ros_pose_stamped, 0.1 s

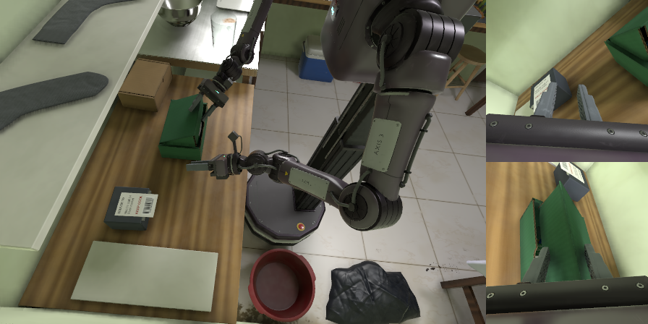R 504 -15 123, 55 70 -46, 73 -14 67, 50. L 493 226 142, 96 -4 -28, -23 -69 -69, 30. Base. Camera 395 626 824, -8 -53 -85, -100 -1 10
right_pose: {position: {x: 0.5037, y: -0.0152, z: 0.1228}, orientation: {x: -0.546, y: -0.657, z: -0.520, w: 0.012}}
right_gripper: {position: 0.0501}
left_pose: {position: {x: 0.4934, y: 0.2260, z: 0.1421}, orientation: {x: -0.730, y: 0.328, z: -0.557, w: 0.221}}
left_gripper: {position: 0.0301}
base: {forward: 0.0000, left: 0.0000, turn_left: 0.000}

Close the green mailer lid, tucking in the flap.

right_pose: {position: {x: 0.5042, y: -0.0165, z: 0.1209}, orientation: {x: -0.546, y: -0.656, z: -0.521, w: 0.008}}
right_gripper: {position: 0.0492}
left_pose: {position: {x: 0.5026, y: 0.2486, z: 0.1364}, orientation: {x: -0.710, y: 0.386, z: -0.529, w: 0.259}}
base: {forward: -0.0001, left: 0.0000, turn_left: 0.000}
